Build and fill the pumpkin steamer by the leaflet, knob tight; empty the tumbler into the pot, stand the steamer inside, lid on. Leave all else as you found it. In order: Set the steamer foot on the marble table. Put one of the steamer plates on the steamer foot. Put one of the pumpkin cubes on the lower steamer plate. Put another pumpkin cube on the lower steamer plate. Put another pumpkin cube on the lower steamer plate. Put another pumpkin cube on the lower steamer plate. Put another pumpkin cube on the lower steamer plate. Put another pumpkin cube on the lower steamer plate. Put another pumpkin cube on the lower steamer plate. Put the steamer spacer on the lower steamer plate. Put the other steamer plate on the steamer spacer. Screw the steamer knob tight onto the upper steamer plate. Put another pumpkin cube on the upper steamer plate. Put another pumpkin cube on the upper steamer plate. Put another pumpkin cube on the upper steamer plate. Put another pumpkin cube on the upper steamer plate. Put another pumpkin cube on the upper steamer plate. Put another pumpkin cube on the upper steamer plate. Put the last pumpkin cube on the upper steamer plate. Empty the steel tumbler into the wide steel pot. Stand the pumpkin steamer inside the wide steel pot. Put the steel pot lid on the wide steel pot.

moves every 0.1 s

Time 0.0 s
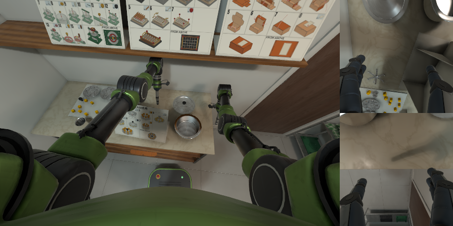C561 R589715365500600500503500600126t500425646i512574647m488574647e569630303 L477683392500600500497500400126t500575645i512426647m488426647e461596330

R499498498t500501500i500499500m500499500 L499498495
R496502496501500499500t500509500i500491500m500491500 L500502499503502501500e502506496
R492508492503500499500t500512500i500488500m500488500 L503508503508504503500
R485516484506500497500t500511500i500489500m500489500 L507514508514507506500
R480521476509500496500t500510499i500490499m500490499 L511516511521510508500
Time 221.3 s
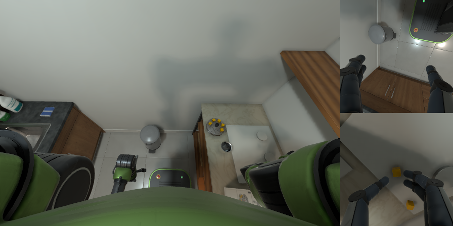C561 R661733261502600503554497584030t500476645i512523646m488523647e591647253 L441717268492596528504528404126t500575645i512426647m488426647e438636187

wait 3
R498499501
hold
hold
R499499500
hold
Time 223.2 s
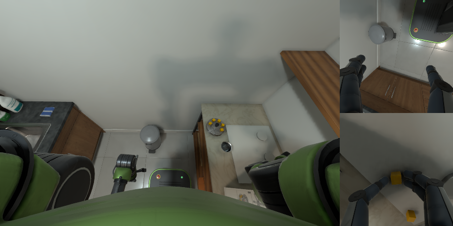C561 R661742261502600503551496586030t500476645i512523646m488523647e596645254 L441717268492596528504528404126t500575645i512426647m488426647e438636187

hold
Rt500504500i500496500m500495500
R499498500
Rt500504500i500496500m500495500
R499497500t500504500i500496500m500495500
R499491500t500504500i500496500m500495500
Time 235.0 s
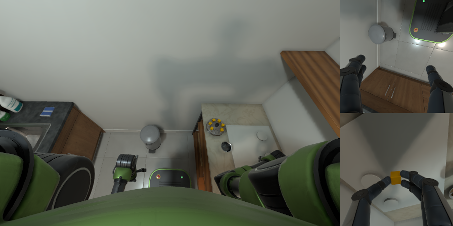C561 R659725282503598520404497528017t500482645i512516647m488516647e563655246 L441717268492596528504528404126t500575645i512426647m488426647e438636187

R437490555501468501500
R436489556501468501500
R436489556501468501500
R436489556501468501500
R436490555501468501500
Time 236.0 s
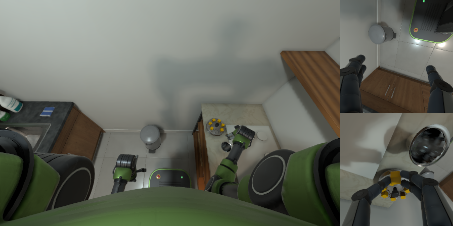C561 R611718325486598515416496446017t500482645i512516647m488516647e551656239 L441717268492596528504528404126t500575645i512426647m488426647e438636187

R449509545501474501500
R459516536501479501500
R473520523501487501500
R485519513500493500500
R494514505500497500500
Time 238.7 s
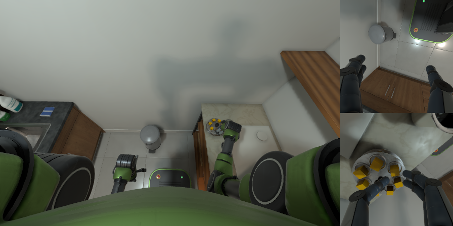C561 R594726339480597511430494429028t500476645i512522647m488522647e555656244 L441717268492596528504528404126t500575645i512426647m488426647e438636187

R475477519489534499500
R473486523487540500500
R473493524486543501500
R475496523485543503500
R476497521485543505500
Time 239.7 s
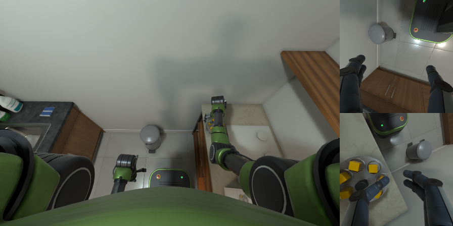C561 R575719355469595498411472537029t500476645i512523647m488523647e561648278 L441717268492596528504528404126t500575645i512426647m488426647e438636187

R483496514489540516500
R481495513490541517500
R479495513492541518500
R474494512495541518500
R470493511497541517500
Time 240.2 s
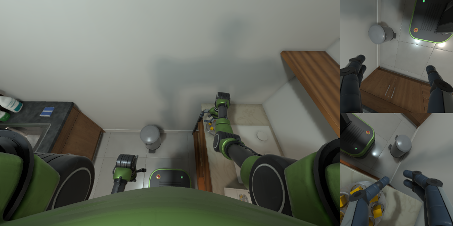C561 R566717361449586510455463581029t500476645i512523647m488523647e565643288 L441717268492596528504528404126t500575645i512426647m488426647e438636186

R466490509499542516500
R465487507500543515500
R467483504501543515500
R471478502501543515500
R479472499501542516500
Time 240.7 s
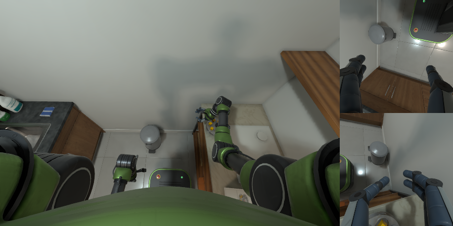C561 R553712365449575542517461591029t500476645i512523647m488523647e562649275 L441717268492596528504528404126t500575645i512426647m488426647e438636187

R486467496502542518500
R493463494503541519500
R498460492505541520500
R501458492507540520500
R503458491509538519500
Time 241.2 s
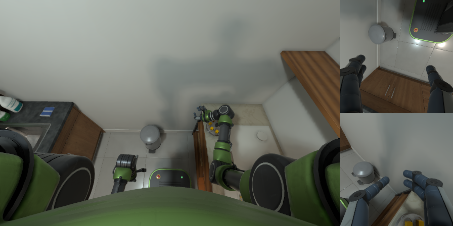C561 R550697364465562570572470562029t500476645i512523647m488523647e557655253 L441717268492596528504528404126t500575645i512426647m488426647e438636187

R504464492509532515500
R503472494509525511500
R502483497506516507500
R501492498504508503500
hold
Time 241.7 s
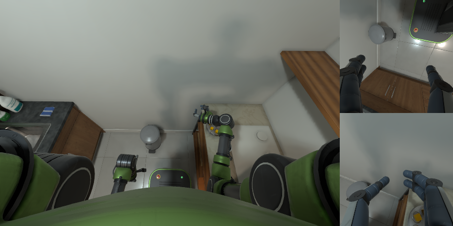C561 R552687363482551584592478533029t500476645i512523647m488523647e553656239 L441717268492596528504528404126t500575645i512426647m488426647e438636187

hold
hold
hold
B500501498
B500504491
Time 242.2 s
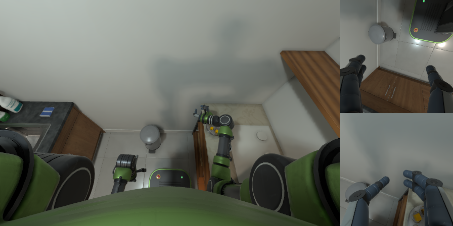C561 R552687363483549585592478532029t500476645i512523647m488523647e552656238 L441717268492596528504528404126t500575645i512426647m488426647e438636187

B500508482
R499499500 B500512472
B501516463
B501520454
B501523446
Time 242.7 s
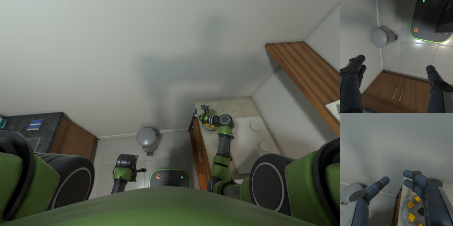C561 R551686363482549585592478532029t500476645i512523647m488523647e552656239 L441717268492596528504528404126t500575645i512426647m488426647e438636187

B501526439
B502529433
B502532428
B502533423
B502534420
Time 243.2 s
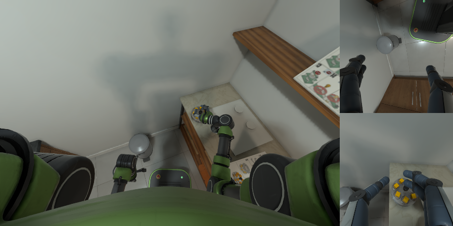C561 R552686363482549585592478532029t500476645i512523647m488523647e554656240 L441717268492596528504528404126t500575645i512426647m488426647e441636185

B502535418
B503536417
B503536418
B503535420
B502533423
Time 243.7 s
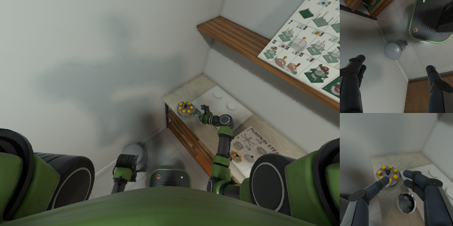C561 R552686363482549585592478532029t500476645i512523647m488523647e553656239 L441717268492596528504528404126t500575645i512426647m488426647e439636187

B502531426
B502529432
B501527438
B501524445
B501520452
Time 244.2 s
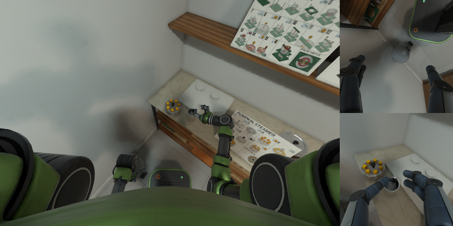C561 R552686363483549585592478532029t500476645i512523647m488523647e554656239 L441717268492596528504528404126t500575645i512426647m488426647e441636186

B501516461
B500513470
B500509480
B500504490
hold
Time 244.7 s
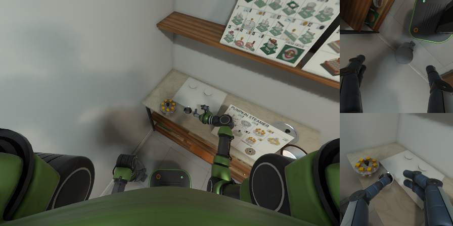C561 R552686363483549585592478532029t500476645i512523647m488523647e553656238 L442717268492596528504528404126t500575645i512426647m488426647e439636187

hold
hold
hold
hold
hold
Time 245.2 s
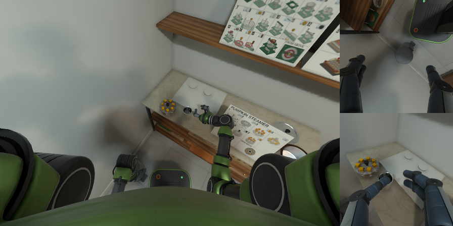C561 R552686363483549585592478532029t500476645i512523647m488523647e552656238 L441717268492596528504528404126t500575645i512426647m488426647e438636187

R499501499 L500502500
R500506499e500506500 L500506500e500506500
R500513499e500513500 L500512500e500513500
R501520500e500521500 L500520499e501521499
R500526500e500526500 L500526499e500525500
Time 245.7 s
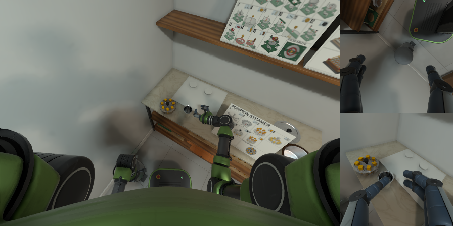C561 R552687363483550585592478532029t500476645i512523647m488523647e552656238 L441718268492596528504528404126t500575645i512426647m488426647e438636187

R500532500e500527500 L500533499e500528501
R500531500e500527500 L500532500e500528501
R500529500e500527500 L500530500e500528501
R500527499e500527500 L500527500e500527500
R500528499e500527500 L500527499e500527500
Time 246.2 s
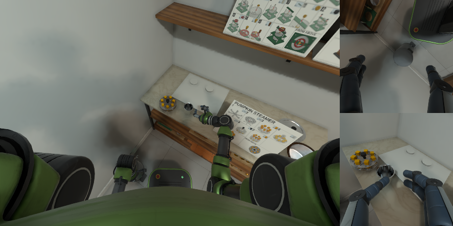C561 R552688363483549585592478532029t500476645i512523647m488523647e552655238 L441719268492596528504528404126t500575645i512426647m488426647e438635187

R500526499e500527500 L500526499e500527500
R500526499e500527500 L500526499e500527500
R500526500e500527500 L500527499e500527500
R500527500e500527500 L500527500e500527500
R500527500e500527500 L500527500e500527500
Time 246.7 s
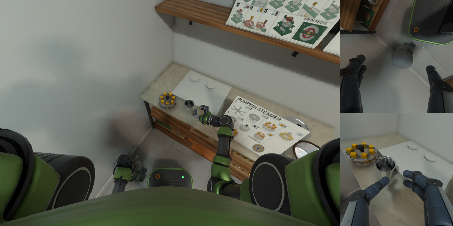C561 R552688363483549585592478532029t500476645i512523647m488523647e552655238 L441719268492596528504528404126t500575645i512426647m488426647e438635187

R500526499e500527500 L500526500e500527500
R500526499e500527500 L500526499e500527500
R500526499e500527500 L500526499e500527500
R500526500e500527500 L500526499e500527500
R500525500e500527500 L500525500e500527500
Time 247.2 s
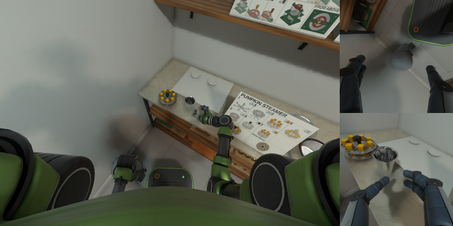C561 R552688363483549585592478532029t500476645i512523647m488523647e552656238 L441719268492596528504528404126t500575645i512426647m488426647e438636187

R500521500e500527500 L500521500e500526499
R500515500e500522500 L500515500e500521499
hold
hold
hold
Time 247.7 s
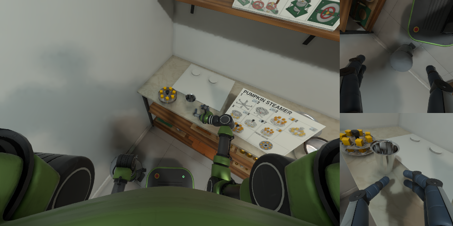C561 R552686363483549585592478532029t500476645i512523647m488523647e552656238 L441717268492596528504528404126t500575645i512426647m488426647e438636187

hold
R494494499498501505500t500494500i500505500m500506500
R488487498497501510500t500486500i500514500m500514500
R483481498496502515500t500478500i500521500m500521500
R482480498495502517500t500477500i500523500m500523500
R484486502496501514500
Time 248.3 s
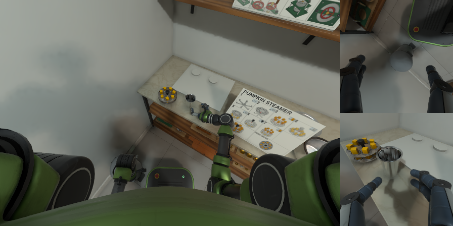C561 R548682362479550584595489531061t500460646i512538647m488538647e552656238 L441717268492596528504528404126t500575645i512426647m488426647e438636187

R489494506
R494500506499500504500i500504499m500504499
R497501504
hold
hold
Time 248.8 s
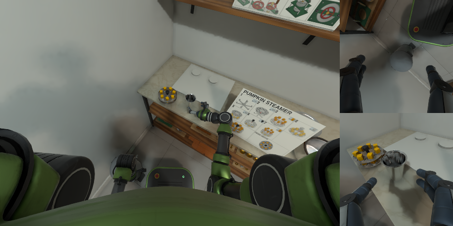C561 R544680364474550582595500530085t500448646i512551646m488551646e553656240 L441717268492596528504528404126t500575645i512426647m488426647e438636187

hold
hold
hold
R501500499
R501501499
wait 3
R498503505
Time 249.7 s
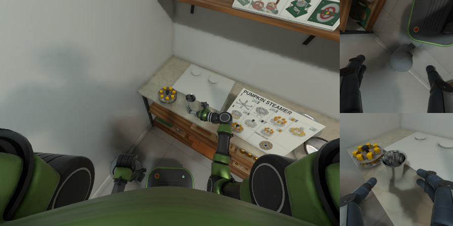C561 R544680364474550582595500530085t500448646i512551646m488551646e553656240 L441717268492596528504528404126t500575645i512426647m488426647e438636187

R495507512
R490512523
R487516531
R485520535
R486520535
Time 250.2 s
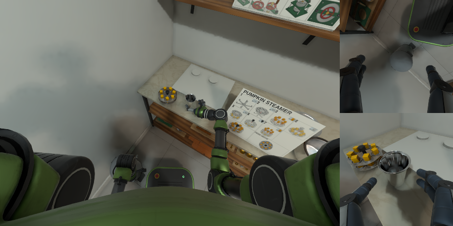C561 R541685373474550582595500530086t500448646i512551646m488551646e555656248 L441717268492596528504528404126t500575645i512426647m488426647e438636187

R490517529
R493512521
R496507511
R498503504
hold
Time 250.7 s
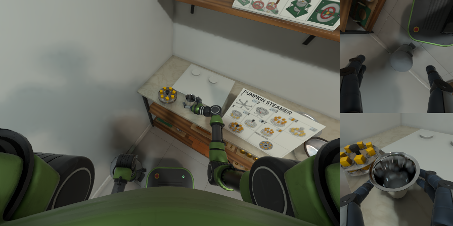C561 R538691382474550582595500530086t500448646i512551646m488551646e556655256 L441717268492596528504528404126t500575645i512426647m488426647e438636187

hold
Rt500504500i500495500m500495500
Rt500505500
Rt500505500i500494500m500495500
Rt500505500i500495500m500495500
Rt500505500i500495500m500495500
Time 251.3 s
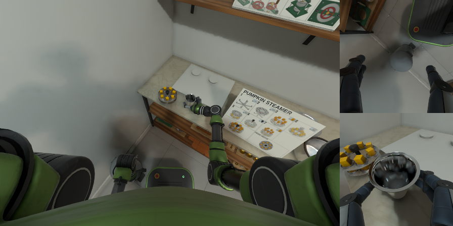C561 R538691382474550582595500530074t500454646i512545646m488546646e556655256 L441717268492596528504528404126t500575645i512426647m488426647e438636187

Rt500505500i500495500m500495500
Rt500505500i500495500m500495500
Rt500505500i500495500m500495500
Rt500505500i500495500m500495500
Rt500499500i500495500m500495500
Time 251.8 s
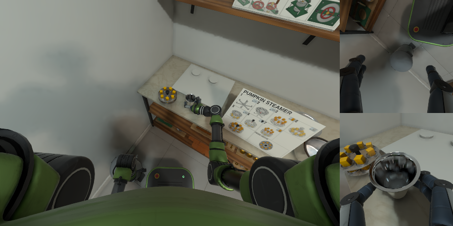C561 R538691382474550582595500530062t500460646i512539646m488539646e556655256 L441717268492596528504528404126t500575645i512426647m488426647e438636187

Rt500499500i500500501m500495500
Rm500495500
Ri500501500m500499500
Rt500509499i500493499m500495499
Rt500518497i500486498m500489498
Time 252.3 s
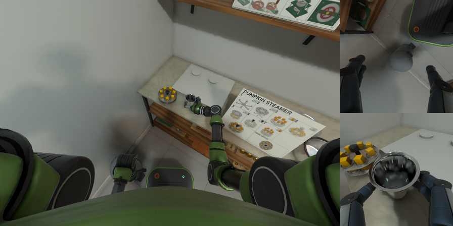C561 R538691382474550582595500530059t500460646i512538647m488535646e556655256 L441717268492596528504528404126t500575645i512426647m488426647e438636187

Rt500524495i500482497m500483497
R500498500t500522495m500483497
R500491500t500522495i500481496m500481496 L500500499
R500481499
R500466498
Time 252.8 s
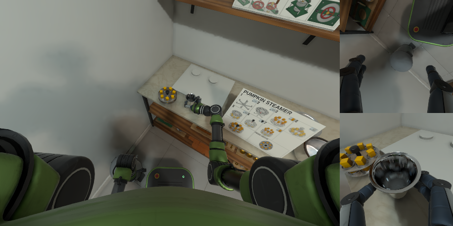C561 R538689382474550582595500530056t500462645i512537647m488535646e556655256 L441717268492596528504528404126t500575645i512426647m488426647e438636187

R499455493500501501500
R499450482501504501500
R499453468500506501500
R503462452500509501500
R510470442500510501500
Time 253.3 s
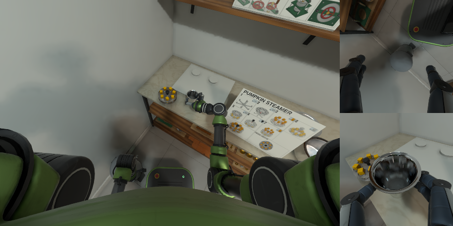C561 R538671373478550584597501525056t500462645i512537647m488535646e554656246 L441717268492596528504528404126t500575645i512426647m488426647e438636187

R522478438501509501500
R534483442501507500500
R547485451500505500500
R556485461
R563485470500501500500
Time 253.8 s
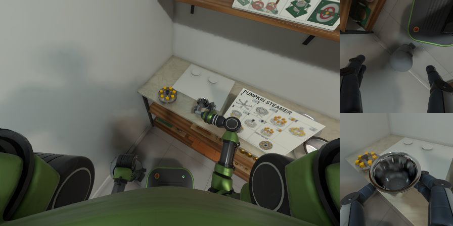C561 R552663352486550585599501515056t500462645i512536647m488535646e548655228 L441717268492596528504528404126t500575645i512426647m488426647e438636187

R566485477
R569485481501501499500
R570484482
R570484482500503499500
R569483481500505499500
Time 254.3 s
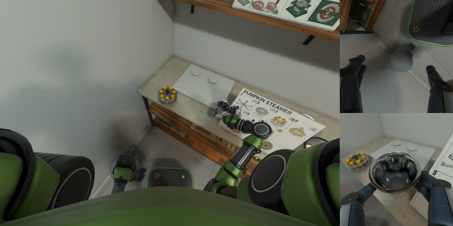C561 R576658343487550586599501514056t500462645i512536647m488535646e548656236 L441717268492596528504528404126t500575645i512426647m488426647e438636187

R568483479500508499500
R567483477500511499500
R566483474500514499500
R564483471500516500500
R562483467500518500500
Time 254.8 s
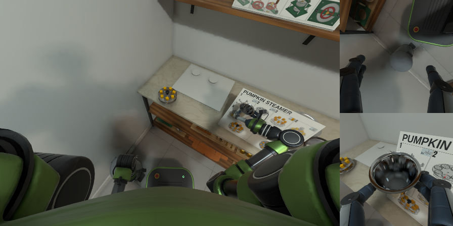C561 R606650333501550587600500499056t500462645i512537647m488535646e555656243 L441717268492596528504528404126t500575645i512426647m488426647e438636187

R560483463500519499500
R558485460500520499500
R557486457499521499500
R555487455499521499500
R554489453499521499500
